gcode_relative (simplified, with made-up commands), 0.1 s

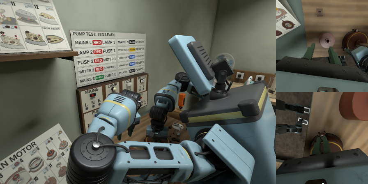R 356 78 86, 0 -1 -100, 86 50 0, 8. L 422 252 220, 25 -7 -97, -26 -97 0, 45. Base. Camera -31 664 651, 63 -70 -33, -74 -67 1

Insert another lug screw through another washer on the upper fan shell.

T1 G91 G1 X-0.1 Y0.0 Z-4.0 A0.0 B0.0 C0.0 S0.4
